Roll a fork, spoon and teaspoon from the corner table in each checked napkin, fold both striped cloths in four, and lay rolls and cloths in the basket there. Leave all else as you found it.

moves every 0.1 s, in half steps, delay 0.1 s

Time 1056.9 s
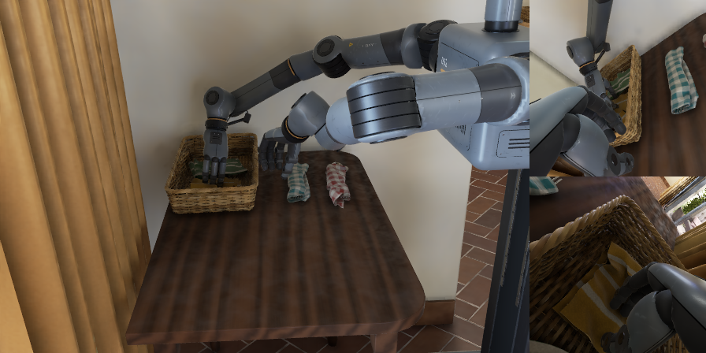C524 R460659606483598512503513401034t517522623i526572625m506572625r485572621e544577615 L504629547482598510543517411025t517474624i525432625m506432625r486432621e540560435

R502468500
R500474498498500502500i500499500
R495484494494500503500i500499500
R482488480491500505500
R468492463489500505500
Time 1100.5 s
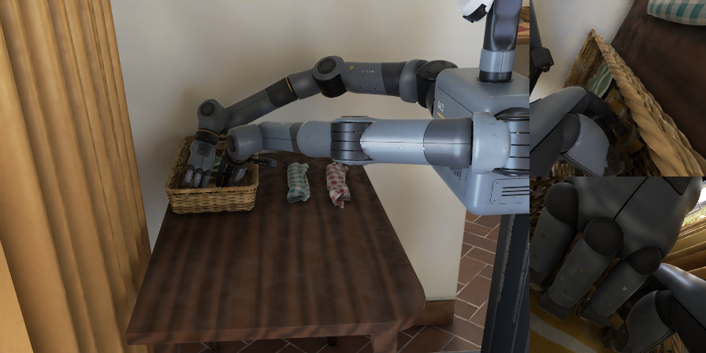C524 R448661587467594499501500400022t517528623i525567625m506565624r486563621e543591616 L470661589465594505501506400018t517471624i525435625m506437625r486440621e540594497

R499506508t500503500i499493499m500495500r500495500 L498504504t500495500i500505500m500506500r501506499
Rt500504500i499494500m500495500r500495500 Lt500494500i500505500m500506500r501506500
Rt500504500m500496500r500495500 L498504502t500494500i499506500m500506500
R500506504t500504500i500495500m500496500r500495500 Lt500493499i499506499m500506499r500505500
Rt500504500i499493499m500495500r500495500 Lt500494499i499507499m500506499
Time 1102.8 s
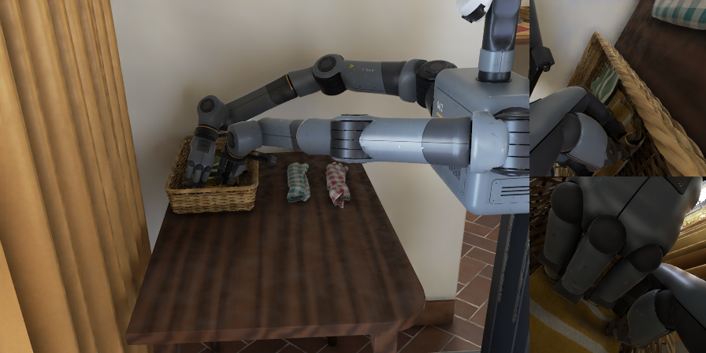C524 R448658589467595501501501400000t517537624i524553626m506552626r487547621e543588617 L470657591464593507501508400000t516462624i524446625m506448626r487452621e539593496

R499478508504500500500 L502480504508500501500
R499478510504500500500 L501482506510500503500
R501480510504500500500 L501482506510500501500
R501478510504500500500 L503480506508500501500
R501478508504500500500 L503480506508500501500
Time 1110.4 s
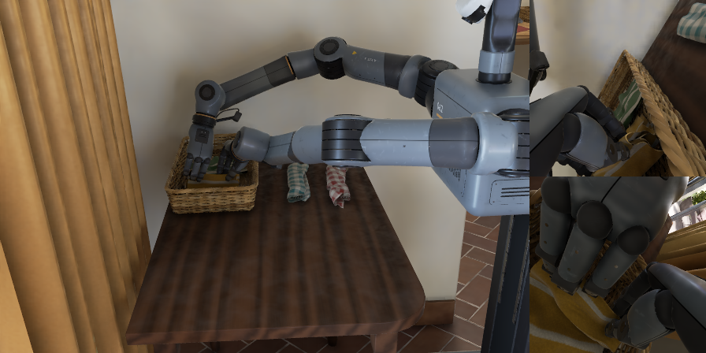C524 R448650589467592522501524403000t517537624i524553626m506552626r487547621e543578615 L471650589458587526502530404000t516462624i524445625m506447627r487452621e534589480

R499516478498500500500 L500516480486500498500e500494500
R501518478496500500500 L500516480486500498500e502490502
R500520480 L500518480486500500500
R500518480498500500500 L500518482486500500500
R500518480 L500518482488500497500
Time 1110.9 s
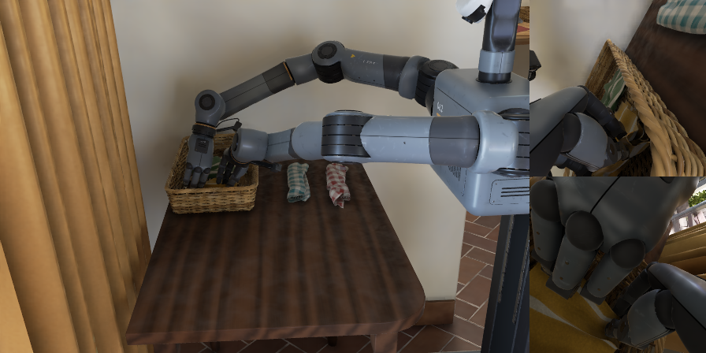C524 R448656582467592520501521402000t517537624i524553626m506552626r487547621e542581613 L471656583460591513501515401000t516462624i524445625m506447627r487452621e534587481

R500518484 L500516484489500495500
R501512492 L501512490
hold
R500500500
hold
Rr500501500
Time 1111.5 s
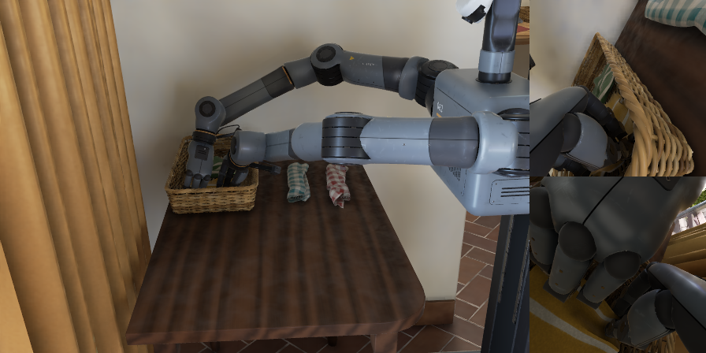C524 R448658580467592520501521402000t517537624i524553626m506552626r487547621e541582612 L471658580462592509502511401000t516462624i524445625m506447627r487452621e534588481

Rt503524490i499489495m500494496r499506500 L500500502t504477490i499512495m500507495r500495501
R500500498t501503497i501505500m500508498r499512501 L500500504t502496497i500498499m500493499r499487501
Rt500489499i501515499m500513499r498519500 L500500504t501510499i501486500m500487498r499484500
R500500498t500485500i501515499m500515499r499514500 Lt501514500m500485500
Rt499485501i501513499m500512500r499508499 L500500502t500514501i501490500m500491499r499492499
R500498498t500494501i500505500m500506500r500505500 L500500504t500506500i500497499
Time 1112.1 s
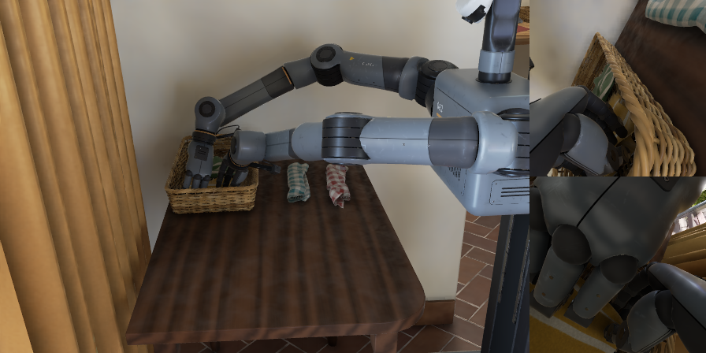C524 R448659580467592520501521402024t517527623i525568625m506567625r486566621e541582612 L471658581462592509502510401022t517471623i525433625m506433625r486436621e534589482

R502498496t500499500i500501500 L500500504t500501500i500500499r500497500
Ri500499500 L500500504i500501500
L500500504
R500500498
R500500498
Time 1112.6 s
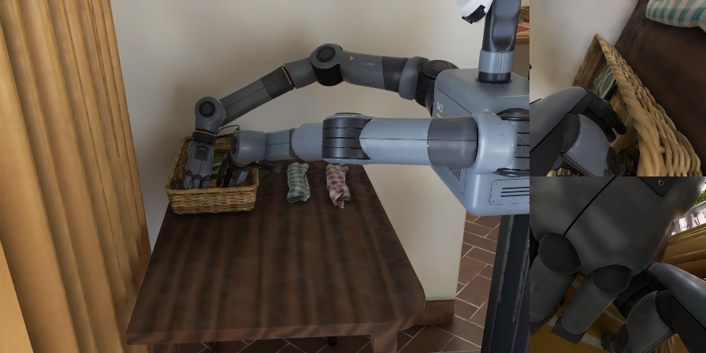C524 R448658579467592520501521402029t517524623i526570625m506570625r485570621e541582612 L471659582462592509502510401026t517474624i525432625m506432624r486432621e535589483

L500500500
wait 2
R500490500 L500490500
R500480500 L500480500
R500476500 L500476500
R502476500m500499500 L502476500
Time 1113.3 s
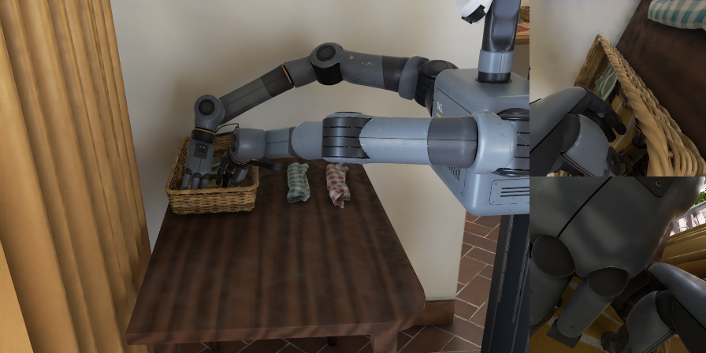C524 R448656579467592520501521402029t517524623i526570625m506570625r485570621e541581612 L471657582462592509502511401025t517474624i525433625m506432624r486432621e535588483

R500476500 L502478500
R500478500 L500478500
R500478500 L500478500
R500478500 L500478500
R500486500 L500486500
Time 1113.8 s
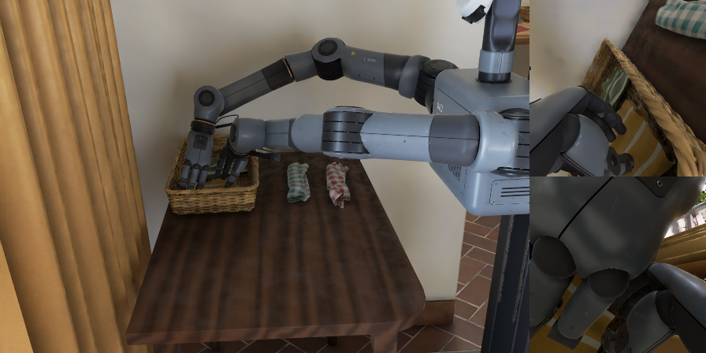C524 R448650579467592520501521402029t517524623i526570625m506569625r485570621e542578613 L471650582462592509502511401025t517474624i525433625m506432624r486432621e534585481

hold
R500500500 L500500500
hold
R500492500t500497500i500503500m500503500r500503500 L502492500t500503500i500497500m500497500r500497500e500486504
R500454500t500491500i501508500m500509500r499509500 L502458500t500509500i501491500m500492500r499491500
R502418500t500486500i501513500m500514500r499511500e510458499 L502426500t500514500i501486500m500487500r499486500
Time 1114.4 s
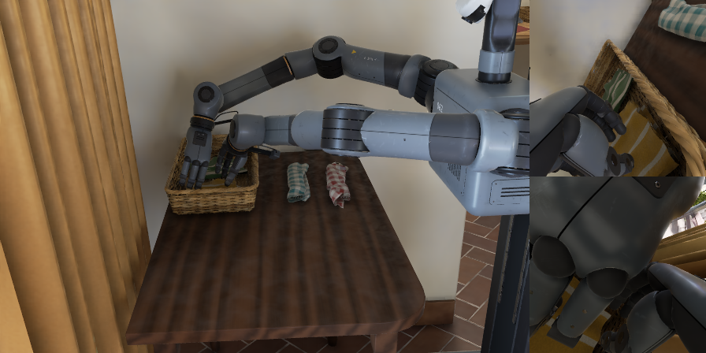C524 R448648579467592520501521402030t517523623i526570625m506570625r485570621e542577613 L471648582462592509501511401027t517475624i525432625m506431624r485432621e534583481

R504422500498504500500t500483500i501516500m500516500r499513500e508460499 L502426498500498498500t500516500i502484500m500484500r499484500
R506452503496510498500t500484500i501515500m500516500r499515500 L504448498502494496500t500517500i502483500m500483500r499485500
R510476513492518497500i501510500m500510500r499512500 L506470499505486493500t500514500i501487500m500487500r499487500
R517486526489524495500 L514484498507480491500t500508500
R528490537487526495500 L526490497507476489500
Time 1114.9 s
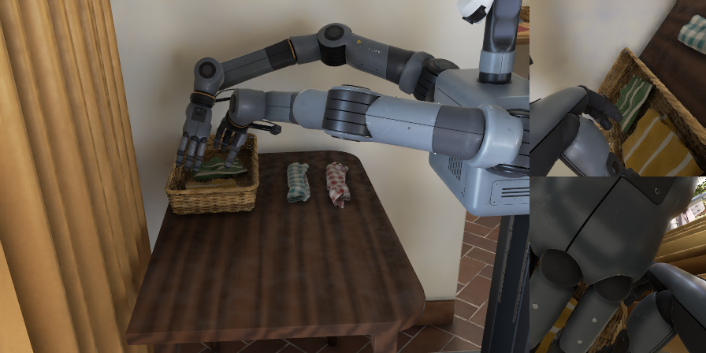C524 R450632581470594519491517402075t517501624i528592625m506593625r483592621e547568616 L472633582464593509509513401076t517499624i528407625m506407624r483407621e535573478

R539488546487528495500 L535490492507476489500
R548490553489528495500 L541492491509476487500
R551494559489526495500 L545494491509476487500e505470477
R555496562487526495500 L549498490507476487500e505478473
R558496564487528495500 L551498492507476487500e501492472
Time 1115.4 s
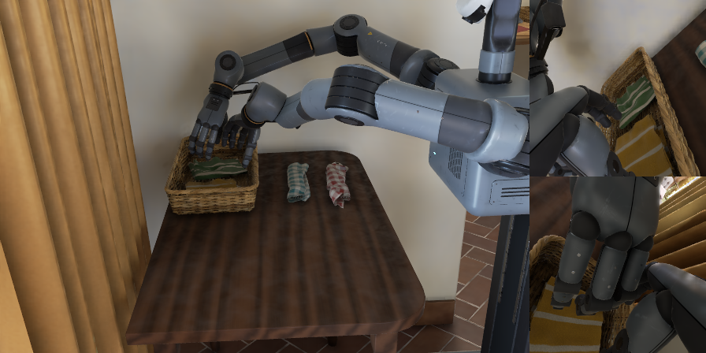C524 R460630593478596516469508405077t517500624i528593625m506593625r483593621e559565627 L481631580472596508531517406079t517501624i528406625m506406624r483405621e537565474

R559496560489526495500 L551500492509478487500e497502474
R559496554489526495500 L549498492509476487500e497504476
R556498546489528493500 L543498493507476489500e498506482
R555502540489528493500 L540500497507476489500e499506490
R557504538491528495500 L536504502505476487500
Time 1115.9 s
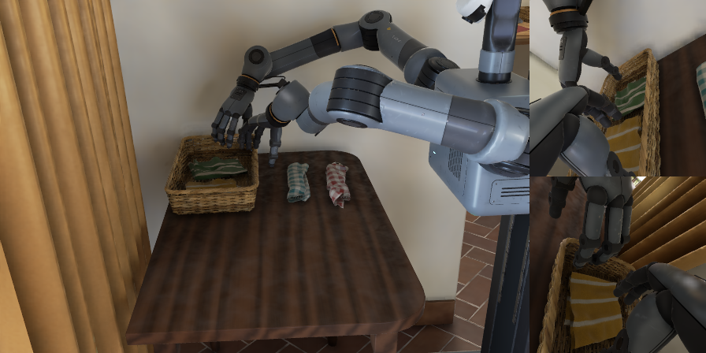C524 R477629608486598510445500416077t517500624i528593625m506593625r483593621e579564639 L495630578480598509553519417079t517501624i528406625m506406624r483405621e536565467

R560504535491528495500 L533504504503474488500
R564504531491528495500 L535504510503474490500
R566508529493528495500 L536508514501476490500
R565510527493528495500 L536510516501476490500
R563512525493528495500 L534512518501476490500
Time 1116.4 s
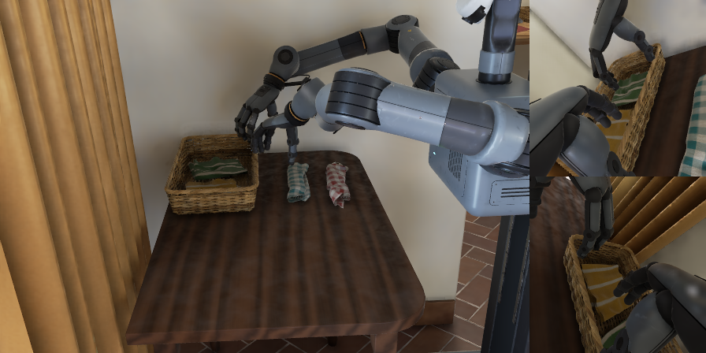C524 R494631617491600505425497434077t517500624i528593625m506593625r483593621e599569644 L505631580488599509573514433079t517501624i528406625m506406624r483405621e536566470

R561516521493528493500 L532514518503476490500e502504534
R558520517493526493500 L530518517503474490500e504502536
R552532514495522494500 L530528515501476492500
R550550510497518494500 L530542515501478494500
R545568507499516494500 L526562515501480494500
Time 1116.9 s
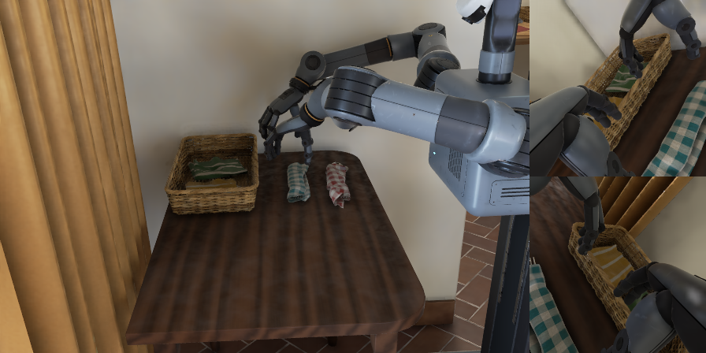C524 R511636623497600501410497456077t517500624i528593625m506593625r483593621e618575644 L514636585496600509588508452079t517501624i528406625m506406624r483405621e537568479

R539576506500514496500e521490494 L522572516499482492500
R524550501500508498500e507486495 L513550509500488496500
hold
L502500498
R500498500
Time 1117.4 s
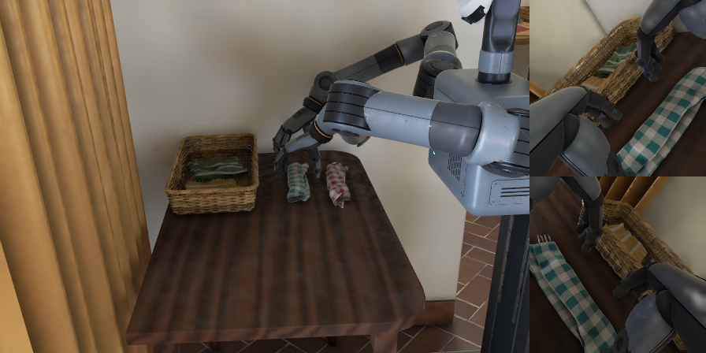C524 R519650624500600500406500465077t517500624i528593625m506593625r483593621e623573642 L519649588499600508593504465079t517501624i528406625m506406624r483405621e537575487

hold
R500504502 L498504500
R498522502 L494522501
R494542501 L492542499498500500500e501514512
R494546501e470490505 L492544499e501518512
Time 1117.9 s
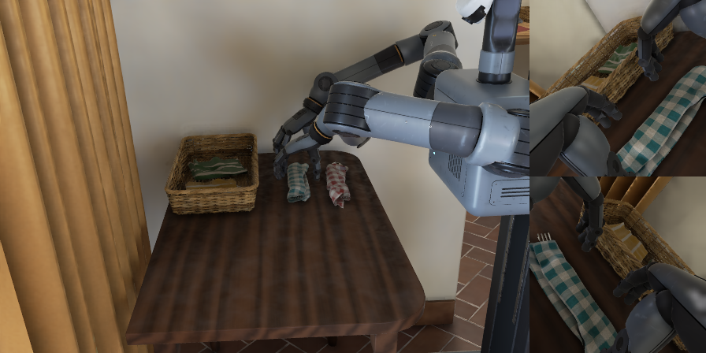C524 R519652624500600500406500465077t517500624i528593625m506593625r483593621e622573643 L519651588499600508593504464079t517501624i528406625m506406624r483405621e537577487

R498538502e474486503 L492536501498500500500e501518508
R500530500 L498530500
R500522500 L500524498
R500518500 L502518500
R500512500 L500514500
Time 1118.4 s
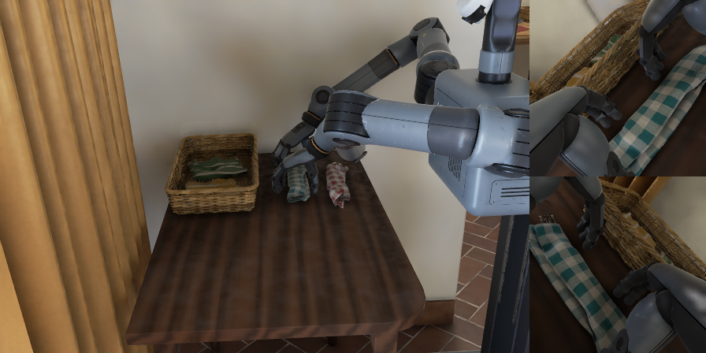C524 R518662625500600500406500465077t517500624i528593625m506593625r483593621e616572644 L517661587499600507593503464079t517501624i528406625m506406624r483405621e537581489

R500506500
hold
hold
Rt500503500i500498500m500498500r500498500 Lt500498500i500503500m500503500r500502500
Rt500505500i500496500m500495500r500496500 Lt500496500i500505500m500505500r500504500
Rt500505500i500496500 Lt500496500m500505500r500505500
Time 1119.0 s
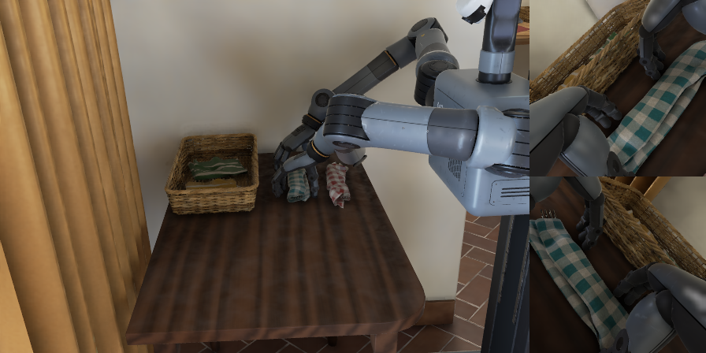C524 R518664625500600500406500465076t517500624i528593625m506593625r483593621e615572644 L517663588499600507593503464077t517500624i528406625m506406624r483406621e537582490

Rt500505500i500496500m500495500r500496500 Lt500496500i500505500m500505500r500505500
Rt500505500i500496500m500495500r500496500 Lt500496500i500505500m500505500r500505500
Rt500505500i500496500m500495500r500496500 Lt500496500i500505500m500505500r500505500
Rt500505500i500495500m500495500r500496500 Lt500496500i500505500m500505500r500505500
Rt500505500i500495500m500495500r500495500 Lt500496500i500505500m500505500r500505500
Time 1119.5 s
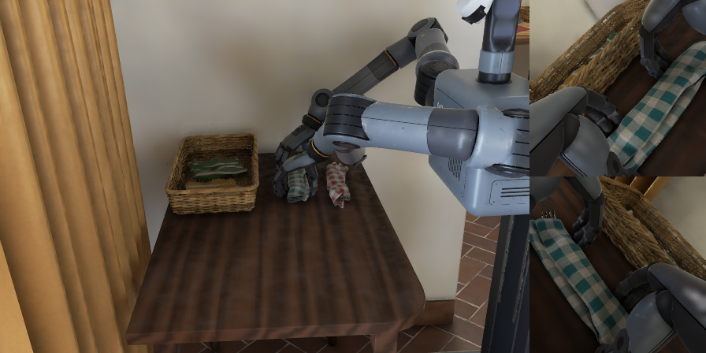C524 R518664625500600500406500465061t517508624i527586625m506585625r484586621e615572644 L517662588499600507593503464063t517494624i527415625m506415624r484414621e537582490

Rt500504500i500495500m500495500r500495500 Lt500496500i500505500m500505500r500505500
Rt500504500i500495500m500495500r500495500 Lt500496500i500505500m500505500r500505500
Rt500504500i500495500m500495500r500495500 Lt500496500i500505500m500505500r500505500
Rt500504500i500495500m500494500r500495500 Lt500496500i500505500m500505500r500505500
Rt500504500i500495500m500494500r500495500 Lt500496500i500505500m500505500r500505500
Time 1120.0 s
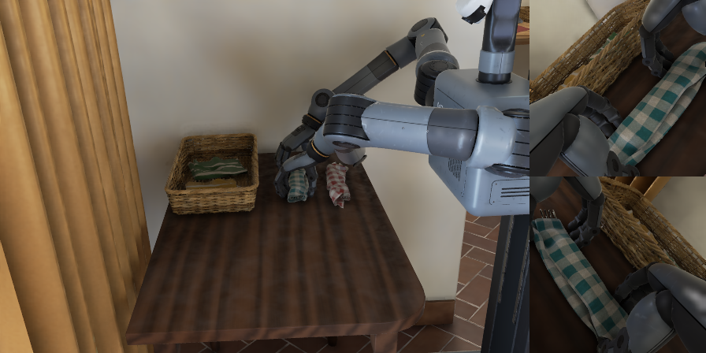C524 R518664625500600500406500465045t517515624i526578625m506576625r485578621e615572644 L517662588499600507593503464048t517488624i526423625m506423624r485422621e537582490

Rt500504500i500495500m500494500r501494500 Lt499496500i500505500m500505500r500505500
Rt500504500i499494500m500494500r501494500 Lt499495500i499505500m500505500r500505500
Rt500504500i499494500m500494500r501494500 Lt500495500i499506500m500505500r500505500
Rt500505500i499494500m500494500r501494500 Lt500495500i499506500m500505500r500505500
Rt500505500i499493500m500494500r501494500 Lt500494500i499507500m500505500r500505500
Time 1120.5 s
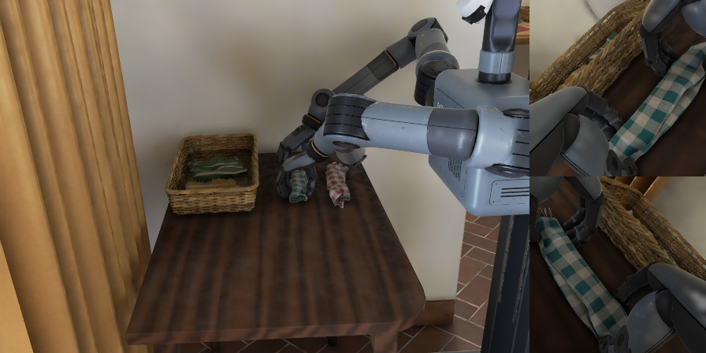C524 R518663625500600500406500465035t517518624i526573625m506567625r485570621e615572644 L517662588499600507593503465038t517483624i526428625m506430624r485429621e537582490

Rt500506500i499492500m500494500r501494500 Li499507499m500505500r500505500
Rt500506499i499491499m500494499r501494499 Lt500493499m500505500r500505500
Rt500507500i499490499m500494500r501494499 Lt500497499i500503499m500506499r500505500
Ri499490499m500494500r501494500 Lm500506499r500505500
Rt500507500i499492499m500495500 Lm500506500r500506500
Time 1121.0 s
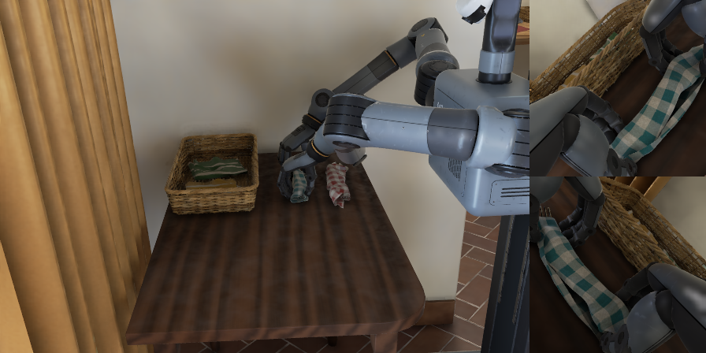C524 R518663624500600500406500465022t517523624i525564625m506558625r486560621e615572644 L517662588499600507593503465031t517481624i525432625m506436625r486437621e537582490

Rt500503499i500497499m500494499r500495500 Lm500506500r500506500
Rm500494500r501494500 Lm500506499r501506500
Rm500494500r500494500 Lm500508499r501506500
Rt500506499i500496499m500500499 Lt500495500i500501500m500503499r500499500
Rt500511498i499493498m500500498 Lt500490499i500504499m500504498
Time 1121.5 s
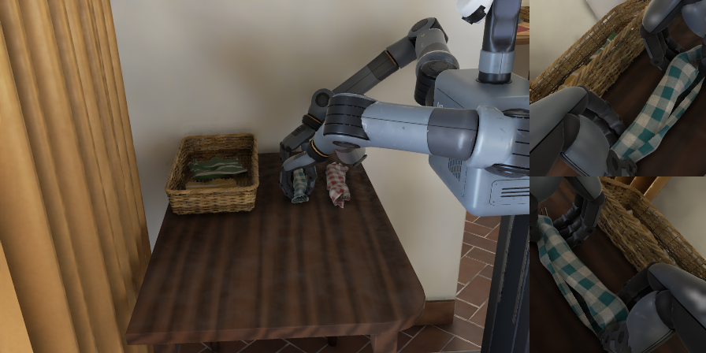C524 R518663625500600500406500465015t517524624i525562625m506550625r487552621e615572644 L517662588499600507593504464028t517482624i525434625m506440626r487446621e537582490

Rt501515497i499491497m500499498 Lt500485498i499507499m500506497r500498500
Rt501515497 Lt500484497i499507498m500507497
Ri499492498 Lr500501500
Rm500498499r500499500 Lt500485497m500508497
Rt501510497i499492498 Li500505499r500501500
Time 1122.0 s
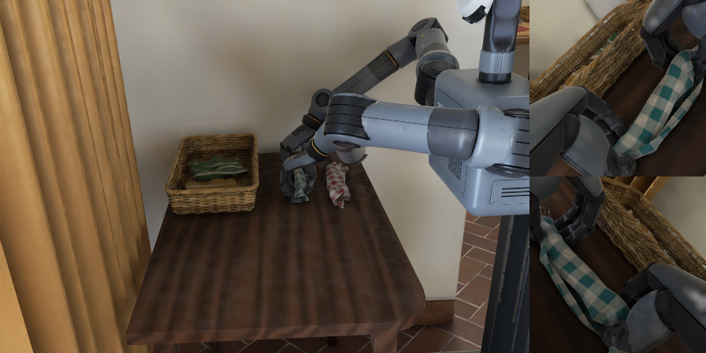C524 R518663625500600500406500465006t517531623i525559624m506549623r487550621e615572644 L517662588499600507593504465023t518478624i525437624m506440626r487445621e537582490

Rt501510497m500498500r500498500
Rm500498500
Li500505499r500501500
Rt500511497i499492497 Lm500508497
Lt500485497
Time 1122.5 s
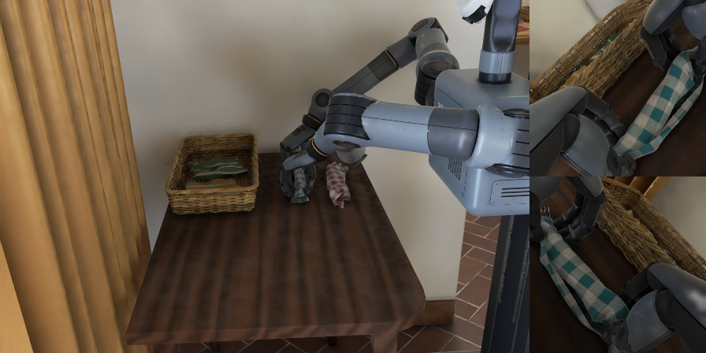C524 R518663625500600500406500465005t518532623i525558625m506548623r487548621e615572644 L517662588499600507594504465022t518478624i525438624m506441626r487446621e537582490

Rm500498499
Li500505499
Ri499492498 Lm500509497
Lr500501500
Li500506499
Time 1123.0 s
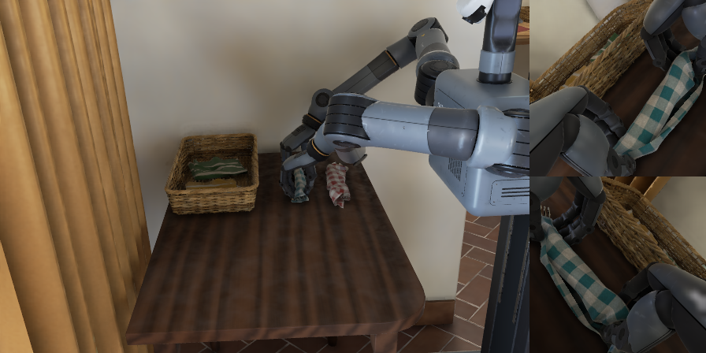C524 R518663625500600500406500465005t517532623i524558625m506548623r487548621e615572644 L517662588499600507594504465022t518478624i525438624m506441626r487446621e537582489

R498502500i499491497 Lt500485497
Lt500484497
Rm500498500 Lt500488498i500504499r500501500
Lt500490498i500503499m500508497
hold
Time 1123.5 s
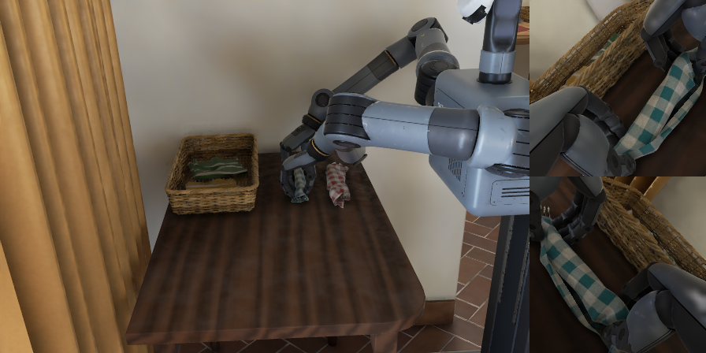C524 R518664624500600500406500465005t517531623i524558625m506547623r487548621e615572644 L517662588499600507594504465021t518478624i525439625m506441627r487447621e537582489

Lt500488498i500504499
Rt500512497 Lt500486498m500508497
R500494498 L500502500i500505499
R498484498m500498499 L500492500t500484497m500509496
R498476500i499491497 L500482500t500483496i499507498m500510496r500501500
